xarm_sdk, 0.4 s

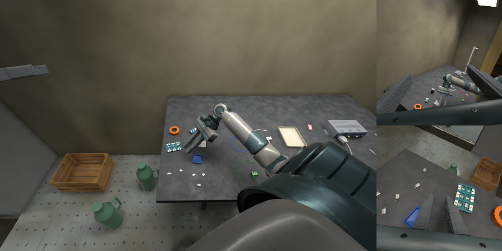R 508 -338 62, 15 67 -73, 98 -21 1, 26. L 679 28 532, -12 -99 -8, -92 8 39, 128. Camera 120 -50 743, 55 -42 -73, -60 -80 0
right.set_servo_cartesian([508.0, -338.2, 62.4, 179.6, -43.1, 78.4])
right.set_gripper_position(170)
left.set_servo_cartesian([679.0, 28.5, 532.4, 101.3, -66.9, -17.3])
left.set_gripper_position(850)

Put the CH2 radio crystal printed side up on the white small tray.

right.set_servo_cartesian([396.9, -342.7, 46.6, 179.8, -44.7, 91.9])
right.set_gripper_position(230)
left.set_servo_cartesian([679.1, 28.5, 532.3, 101.3, -66.9, -17.2])
